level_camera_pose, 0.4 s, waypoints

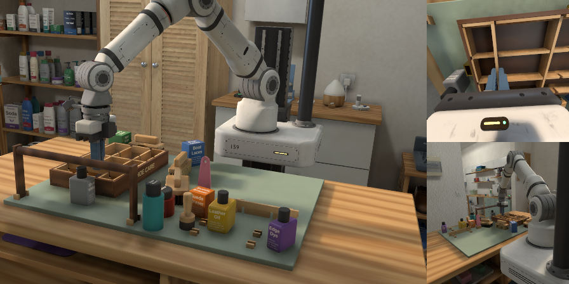R -277 370 1054, 1 100 -1, 34 0 94, 4. Base. Camera 440, 1 27 96, 100 -5 0
R431593514501600499534500594004 B500500500

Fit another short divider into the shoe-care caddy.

R431594514501600499534500594000
